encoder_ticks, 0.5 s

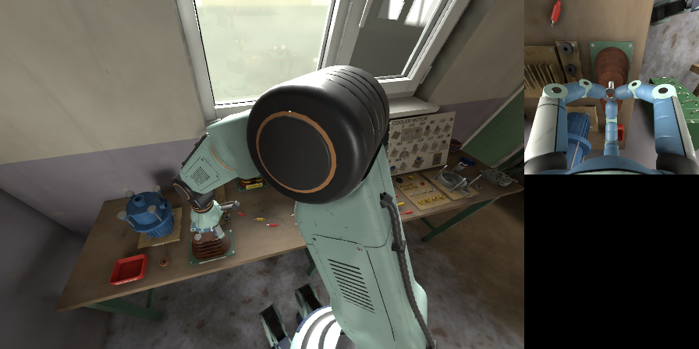R joints -27 17 111 -7 42 -107, 383 202 858, 1 0 -100, -75 66 0, 16, tips 0 -18 132, 12 7 132, -14 8 132. Torso joints 177. Base. Head -26 46. Camera 51 175 1428, 63 -30 -72, -44 -90 0
1742,2245,3305,1964,2529,836,16,0,-18,132,12,7,132,-14,8,132,177,0,0,2048,1754,2569

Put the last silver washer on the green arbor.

1740,2263,3312,1960,2505,842,2,0,-15,131,11,4,131,-11,6,129,177,0,0,2048,1754,2569
